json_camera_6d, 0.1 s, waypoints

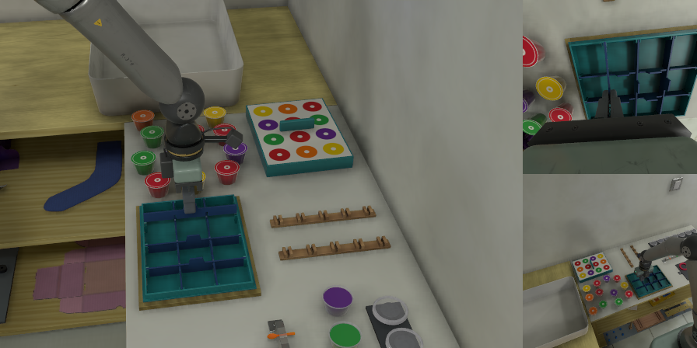R -133 57 1223, -1 80 60, 16 59 -79, 2. Camera 843, 1 -80 -60
{"arm": {"position": [-0.133, 0.057, 1.223], "rotation": [0.986, -0.093, 0.136, 0.165, 0.591, -0.790], "gripper": 0.002}}

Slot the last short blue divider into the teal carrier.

{"arm": {"position": [-0.134, 0.064, 1.230], "rotation": [0.987, -0.091, 0.133, 0.162, 0.591, -0.790], "gripper": 0.000}}
